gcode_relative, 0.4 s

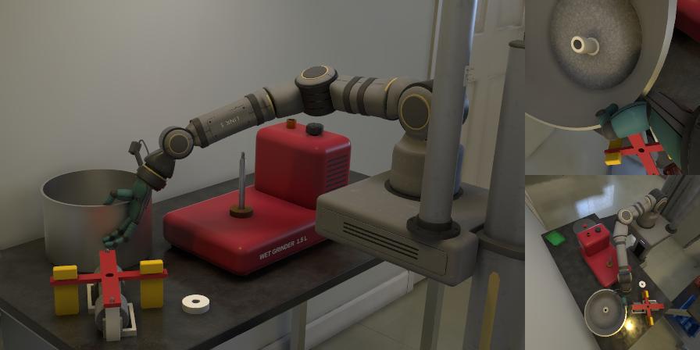R 537 410 124, 27 93 -24, -8 -23 -97, 39, tips 31 37 68, 19 86 104, 3 90 105. Base. Camera -669 1234 731, 65 -69 -33, -72 -69 4

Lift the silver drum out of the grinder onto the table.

G91 G1 X4.2 Y-0.3 Z1.7 A2.6 B9.8 C1.2 S38.4
M100 (index) 0.0 -1.1 0.6
